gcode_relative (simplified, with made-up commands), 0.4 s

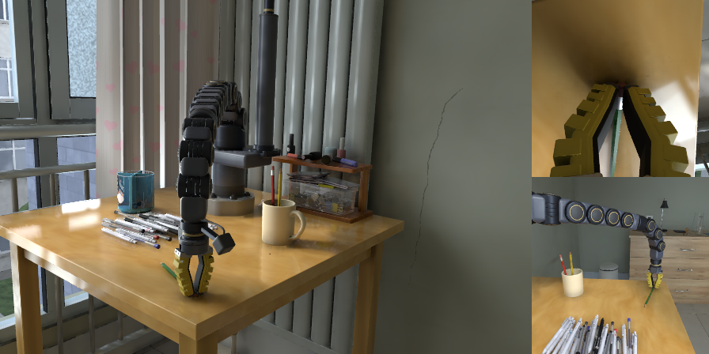R 464 363 19, 1 1 -100, 95 -33 0, 0. Camera 959 904 347, -77 -61 -18, -63 78 4

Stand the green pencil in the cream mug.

G91 G1 X-0.1 Y-0.1 Z0.4 A0.0 B0.0 C0.0 S15.0
